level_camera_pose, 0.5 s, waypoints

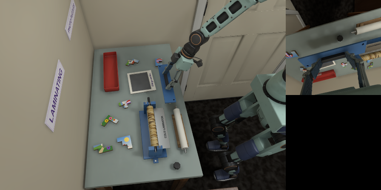R 108 799 663, -41 91 -4, 10 0 -100, 89. Base. Camera 925, -2 82 58, 100 2 0
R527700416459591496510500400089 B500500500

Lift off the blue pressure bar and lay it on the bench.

R535711441459591496509499400078
